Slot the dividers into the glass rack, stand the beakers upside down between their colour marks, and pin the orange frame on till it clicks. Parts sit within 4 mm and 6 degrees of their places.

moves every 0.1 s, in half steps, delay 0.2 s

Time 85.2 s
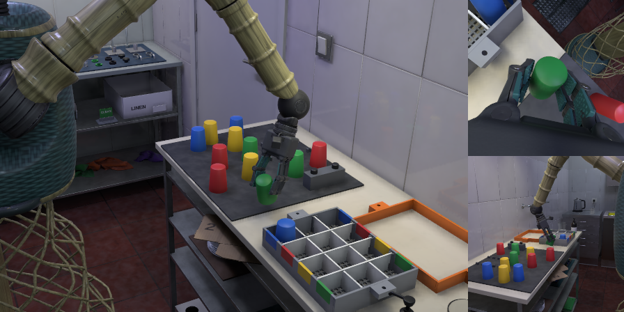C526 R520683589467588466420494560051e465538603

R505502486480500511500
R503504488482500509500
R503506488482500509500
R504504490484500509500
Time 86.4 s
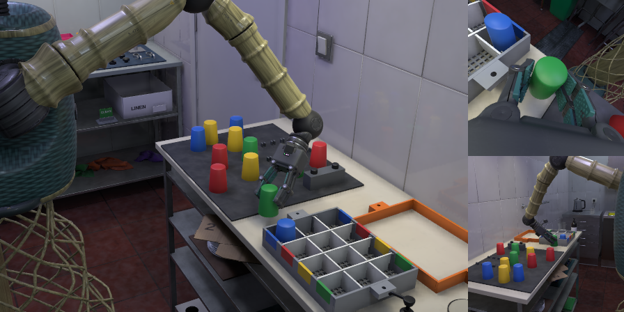C526 R522688582453566441421500562051e470559617

hold
R498516498500500498500e506504494
R498530494502498498500
R500530496
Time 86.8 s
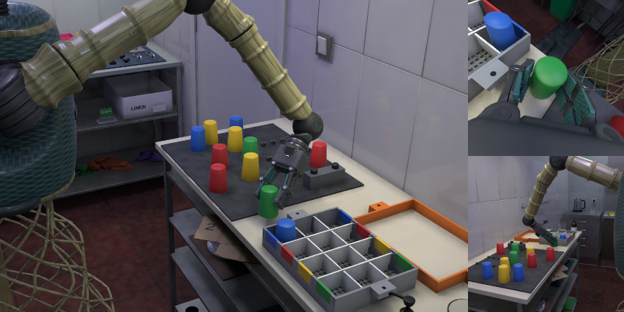C526 R522689582454566441422501562051e471559616

R500520500
R498512500
R498506500
R500504500
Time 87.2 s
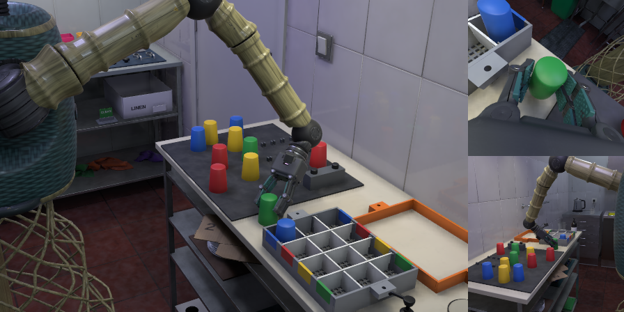C526 R522694581455567441421500561051e472562616

R500502500500500500517
hold
hold
hold
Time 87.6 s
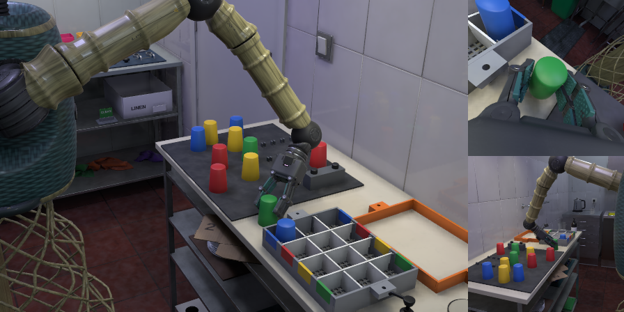C526 R522695581455567441421500561069e472563616

hold
R500498502504498500500
R498496500510494498500
R498494498516490497500
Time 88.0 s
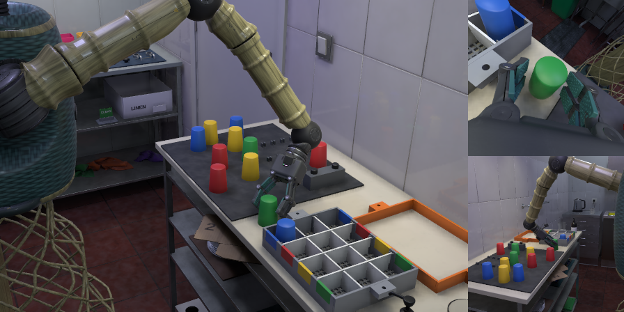C526 R522695581456568442420499560068e472562615

R498492498522488495500
R500490498526486493500
R498490498526484493500
R498490498526484493500
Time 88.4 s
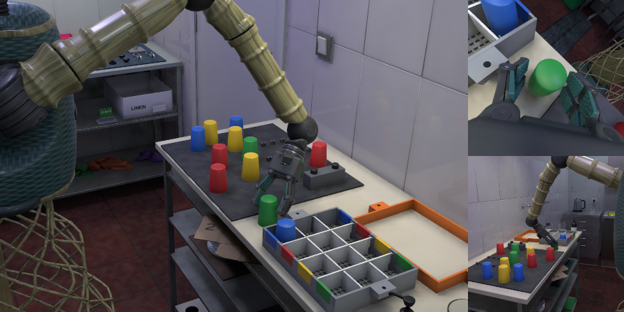C526 R521693581464579450414493551068e471553610

R498490500526484493500
R500490498526484491500e495448440
R498492498526484491500
R498490498526486489500
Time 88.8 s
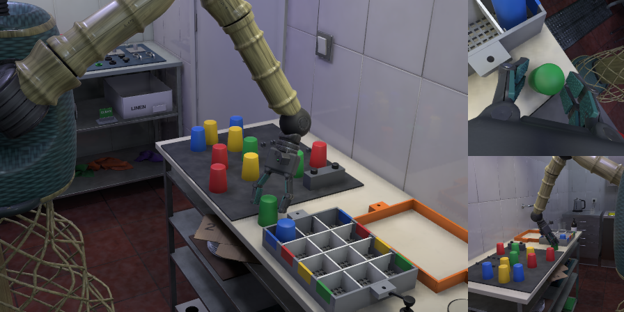C526 R521691581474588461409490540068e469541599

R498490498526486489500
R498490498526486489500
R498492498525488487500
R500492498525488487500
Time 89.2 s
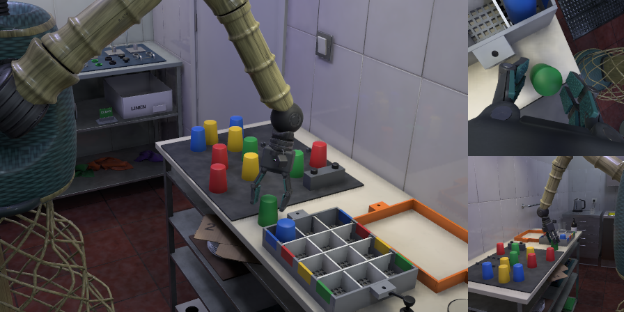C526 R521690580485596476404492527068e468532585

R498492498525488487500
R498492498521490487500
R498494498518492489500
R498496500514494493500
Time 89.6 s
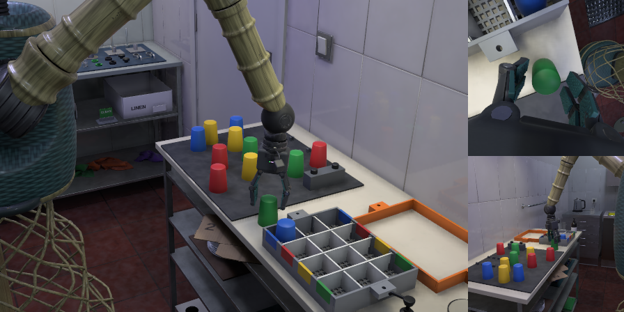C526 R520688580498600495401499517068e467526568

R500498500508496496500
R500498500504498498500
hold
hold
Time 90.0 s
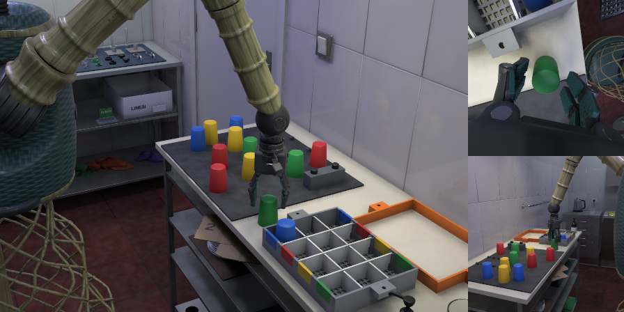C526 R520688580500600500401500514068e466524561

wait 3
R500500500
R500500498
hold
hold
